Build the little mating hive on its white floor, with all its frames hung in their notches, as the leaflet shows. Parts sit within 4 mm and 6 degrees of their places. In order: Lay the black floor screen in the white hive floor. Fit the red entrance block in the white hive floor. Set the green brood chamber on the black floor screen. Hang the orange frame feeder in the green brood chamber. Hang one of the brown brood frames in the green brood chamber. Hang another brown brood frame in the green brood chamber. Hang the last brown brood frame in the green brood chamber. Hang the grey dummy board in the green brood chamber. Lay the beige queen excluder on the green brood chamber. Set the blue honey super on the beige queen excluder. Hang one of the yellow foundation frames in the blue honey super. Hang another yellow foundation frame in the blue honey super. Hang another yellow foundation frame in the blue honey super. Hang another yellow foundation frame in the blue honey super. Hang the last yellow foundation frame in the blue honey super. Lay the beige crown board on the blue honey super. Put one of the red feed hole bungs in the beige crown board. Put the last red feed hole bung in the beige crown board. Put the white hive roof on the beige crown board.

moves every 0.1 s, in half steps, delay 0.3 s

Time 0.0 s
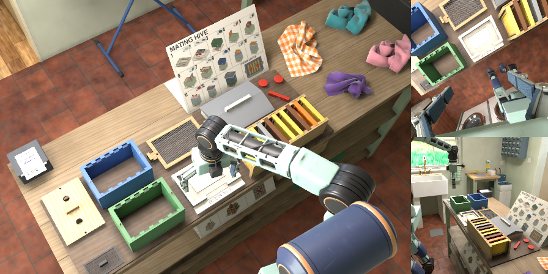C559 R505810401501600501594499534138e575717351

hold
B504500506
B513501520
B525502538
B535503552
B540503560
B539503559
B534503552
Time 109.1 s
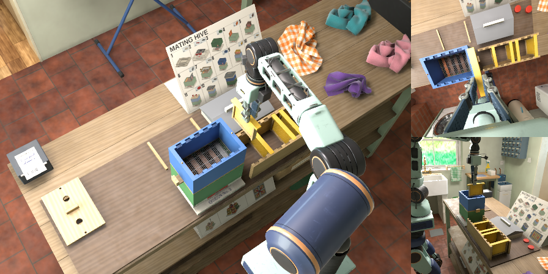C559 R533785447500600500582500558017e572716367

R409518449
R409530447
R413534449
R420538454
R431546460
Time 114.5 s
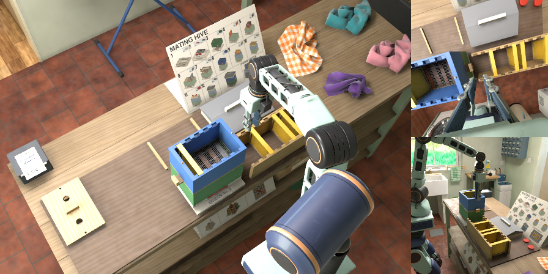C559 R545820460500600499581501558022e572719384

R516590514
R507574505
R502548502
R500526500
hold
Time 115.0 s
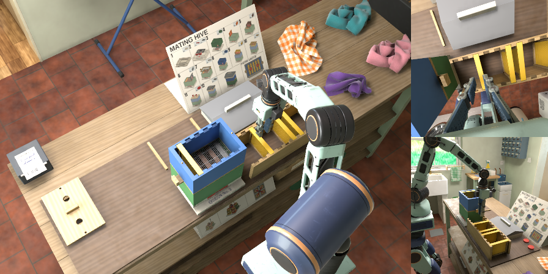C559 R554844467500600498581501558022e573724399

R500502500502500500500
hold
hold
hold
R500512500
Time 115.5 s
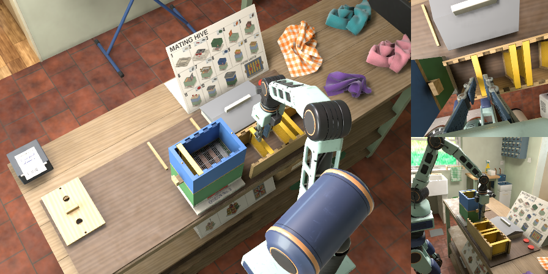C559 R554850467500600499581500558022e573724400

R500524500
R500528500
R502526498
R502518500
R500510500
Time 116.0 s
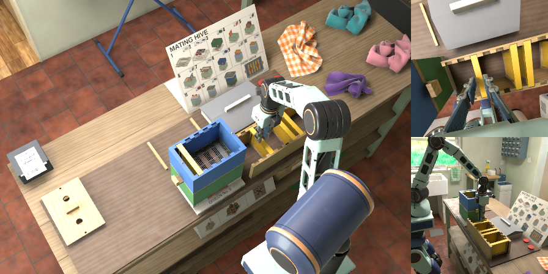C559 R554853467500600499581500558022e572725403

hold
R500502500
R500500502502500500478
hold
hold
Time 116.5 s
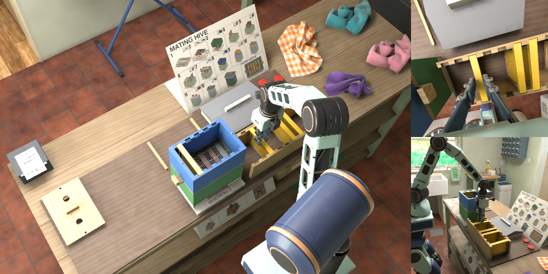C559 R554856466500600499581500558022e572726404

hold
hold
hold
R500488498
R500470498
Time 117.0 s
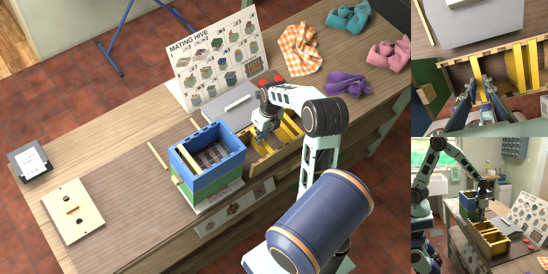C559 R554856467500600500581500558017e572726404

R500446500
R500426500
R498414500
R498412498
R498408498
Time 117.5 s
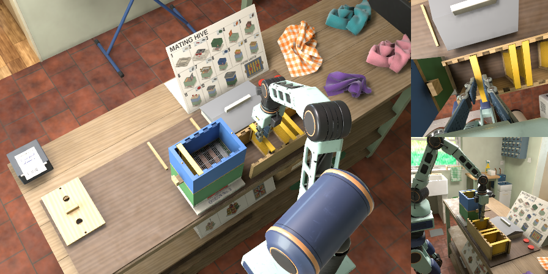C559 R554846467500600501581500558017e573723397

R496404499498500500500
R489398494
R480396487
R466400479
R453406473
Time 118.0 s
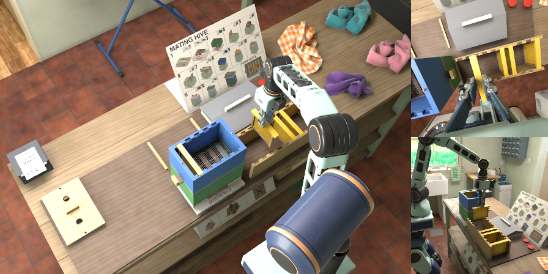C559 R554823466500600500581500558017e573719387

R438418465
R426430457498500500500
R417446450
R413460447
R410472445
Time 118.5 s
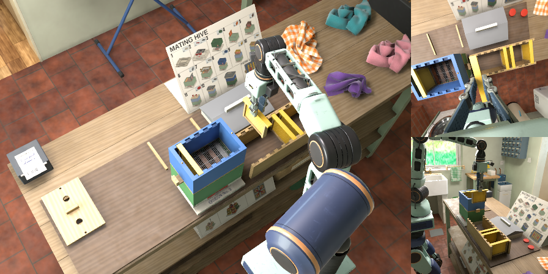C559 R540796458501600500582499558017e571717376

R408480445
R407488446
R407494446
R411506447498500500500
R418520452
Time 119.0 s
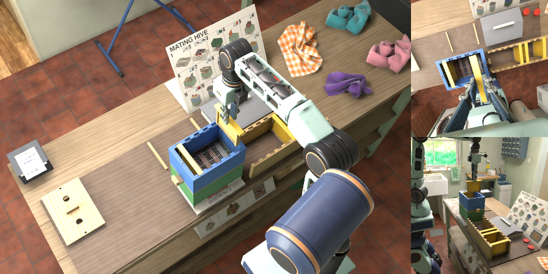C559 R517788445501600500582499558017e569717373

R442540467
R471558482
R491578493
R498590498
R500584502
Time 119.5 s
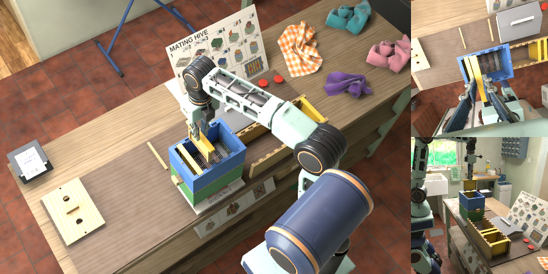C559 R497794433501600500582499558017e565718377

R500568500
R500544500
R500524500
R502510500
hold
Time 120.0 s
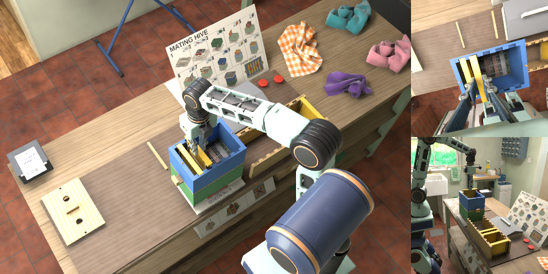C559 R496816432500600499582500558017e562719381

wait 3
R500502502
R502506502
R502512500
R502516500
R500516500
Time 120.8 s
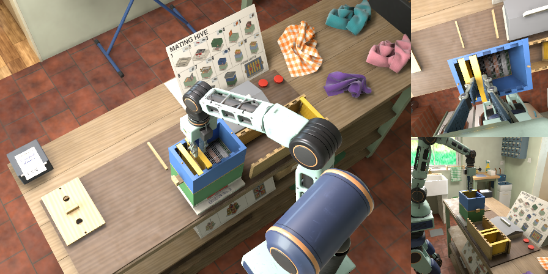C559 R496817432500600499582500558017e562719381

R500512500
Re505500507
hold
R500500500
hold
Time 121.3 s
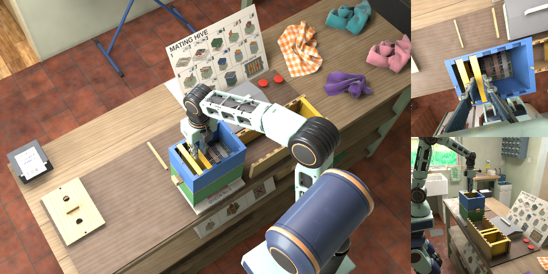C559 R496821432500600499582500558017e562719383

R500500500500500500510
R500500500500500500506
hold
hold
hold
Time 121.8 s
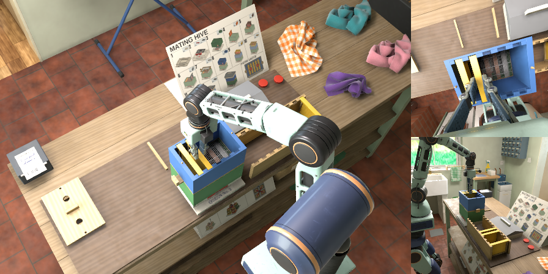C559 R497821432500600499582500558019e562719383

hold
R500488500
R500474500
R507450503
R513434508
R532434521
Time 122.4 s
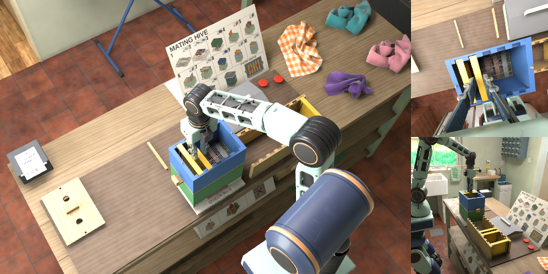C559 R496818432500600500582500558023e563719382

R552452532
R572476545
R585498553500500500500
R586516555
R586526555
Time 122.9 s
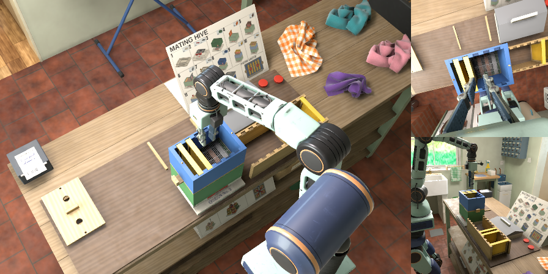C559 R508804439500600500582500558023e567717376

R583534554
R585540553
R583544552
R581544552
R581546552
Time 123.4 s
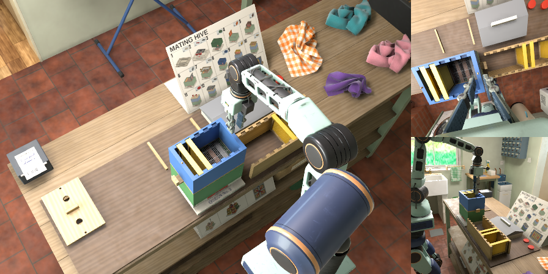C559 R529810452500600499582501558023e570717377

R581548552
R579550550
R578550548
R576552549
R576556549
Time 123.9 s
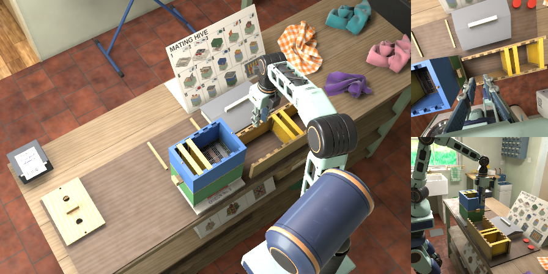C559 R553825468500600499582501558023e573720389

R572562545e526524553
R563564541e528526550
R545562529
R527554518
R511536508
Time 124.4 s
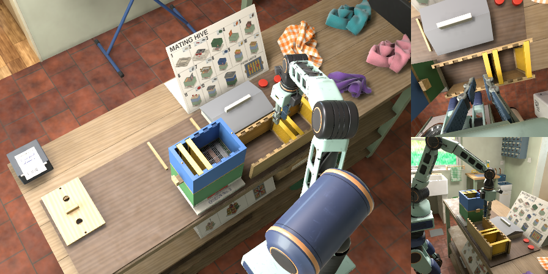C559 R571839479500600499581501558023e577725401

R504520501
R500510498502500500500
hold
hold
hold
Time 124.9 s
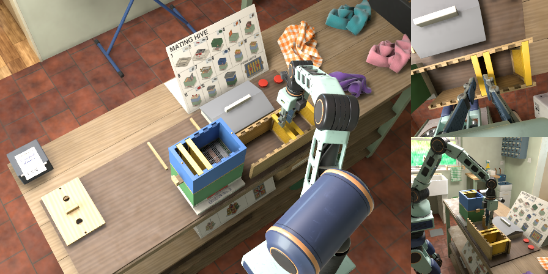C559 R577850482500600499581501558023e581730410

hold
R500512500
R500524500
R500528500
R500526500
R502518500
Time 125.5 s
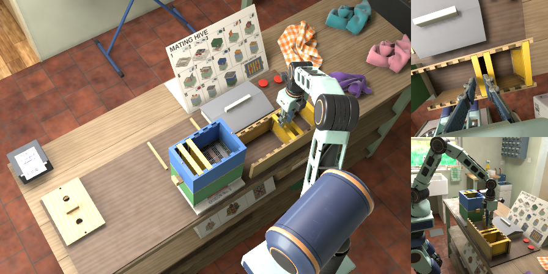C559 R576850482500600500581500558023e581730410

R502510500
R500504500
hold
hold
R500500500500500500477
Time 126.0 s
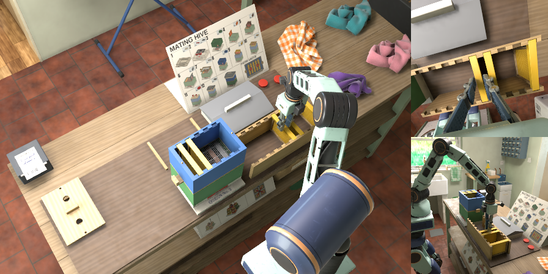C559 R577856482500600500581500558023e581732413

hold
hold
hold
hold
hold
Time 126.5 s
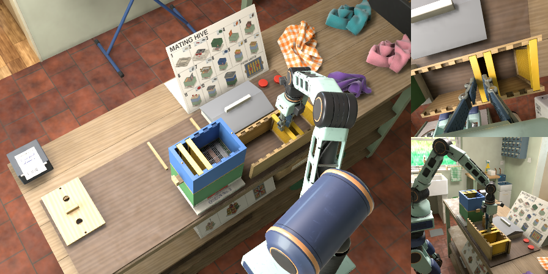C559 R576856482500600500581500558017e581732413

R500486500
R500470500
R500446500
R500428500
R498414500
R498412498
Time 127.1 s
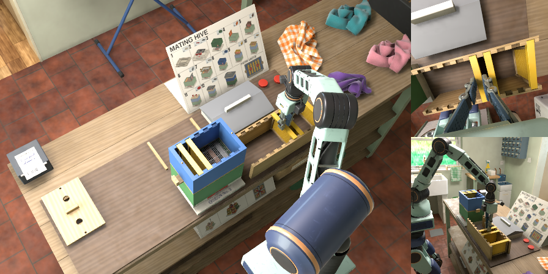C559 R577852482500600500581500558017e581729410

R498408498
R493406495
R477404485
R460406476
R444416466
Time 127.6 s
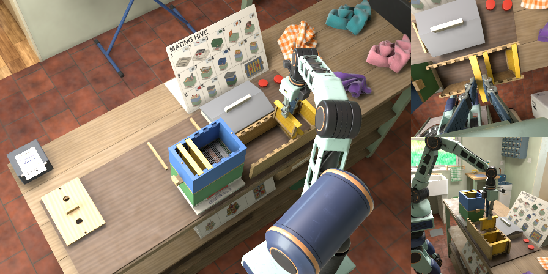C559 R576828482500600500582500558017e579724399

R433426458
R424440453
R417446450
R415456447
R412462445
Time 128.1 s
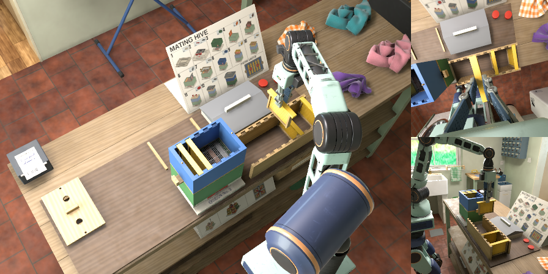C559 R563805474500600500582499558017e574719386

R410468443
R410472445
R410476445
R410478443
R408482442
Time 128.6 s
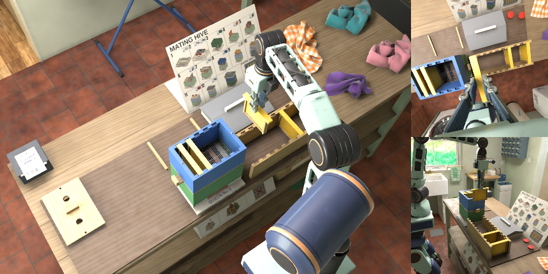C559 R539794459501600500582499558017e571717376

R408488443
R413500447
R424514453
R448532468
R473552482
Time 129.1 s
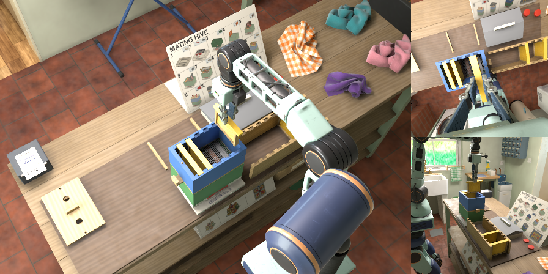C559 R514789444501600501582499558017e568717374

R491574495
R498586500498500500500
R500582502
R500568502
R502546500
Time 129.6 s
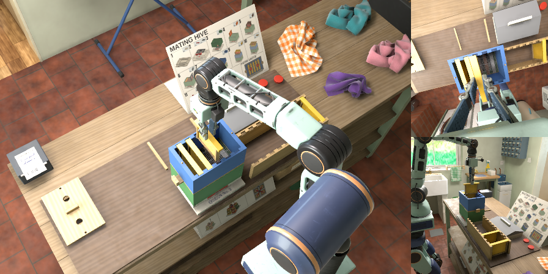C559 R504801438500600500582500558017e566717376

R502526500
hold
R500502500
hold
hold
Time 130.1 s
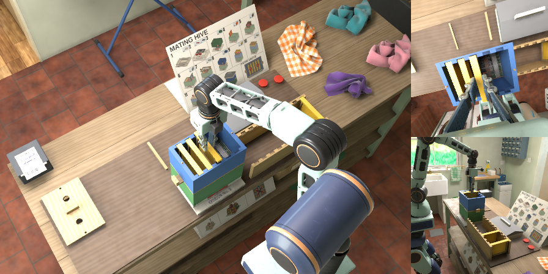C559 R504817438500600499582500558017e565718380

hold
R500502500
R500506500
R500512500
R500516500
R500516500
R500510500
R500504500
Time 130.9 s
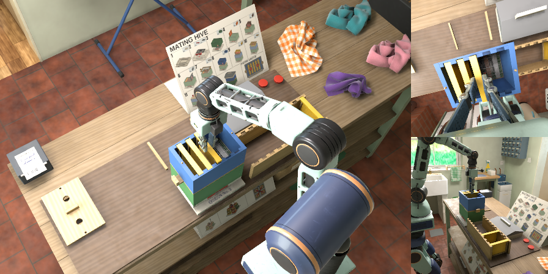C559 R504819438500600499582500558017e564719381

hold
hold
R500500500500502500510
R500500500500502500506
hold
hold
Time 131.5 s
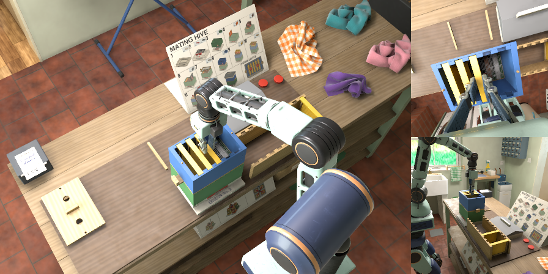C559 R504821438500600499582500558017e564719382

hold
hold
R500488500
R500472500
R511452504
R525442514
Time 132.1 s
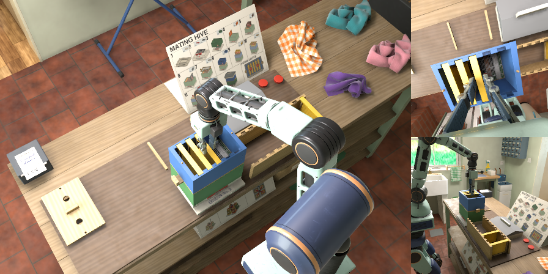C559 R504820438500600499582500557023e564719381

R552454532
R574474549500498500500
R588494557
R592508558500500500500
R594520558
